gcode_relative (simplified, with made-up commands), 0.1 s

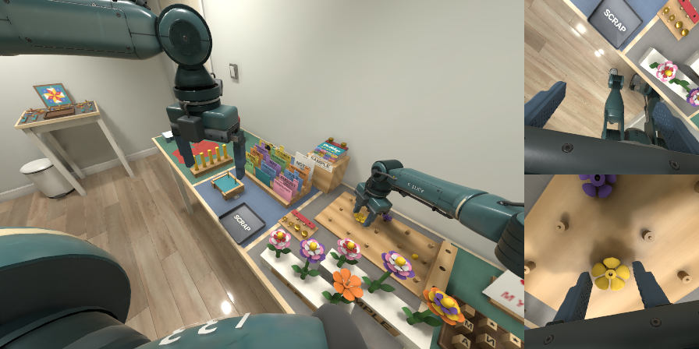R 612 -174 38, 0 0 -100, -88 -48 0, 52. L 353 222 341, 0 0 -100, 0 -100 0, 110. Base. Camera 110 29 550, 74 27 -62, 34 -94 0

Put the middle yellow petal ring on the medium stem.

T1 G91 G1 X0.0 Y0.0 Z0.0 A0.0 B0.0 C0.0 S48.8
